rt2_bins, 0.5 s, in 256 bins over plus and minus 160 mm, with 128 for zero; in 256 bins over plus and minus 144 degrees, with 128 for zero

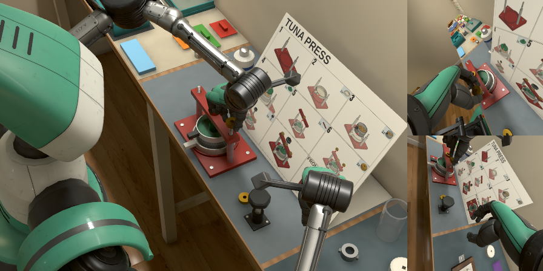R 465 -218 169, 0 -1 -100, 64 76 -1, 34, tips 15 22 124, 23 71 126, 6 71 125, -10 40 66, -21 39 60. L 464 67 150, 1 0 -100, -10 -99 0, 19, tips 16 -29 124, 24 -63 125, 5 -63 125, -10 -43 56, -22 -41 51. Base. Camera 19 -672 1041, 30 60 -74, 89 -46 -1

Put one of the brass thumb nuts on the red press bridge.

0 128 128 128 128 128 128 165 128 128 128 128 128 128 128 128 128 128 128 128 128 128 128 127 130 119 128 128 128 244 128 128 128 128 128 128 128 128 128 128 128 128 128 128 128 128 128 128
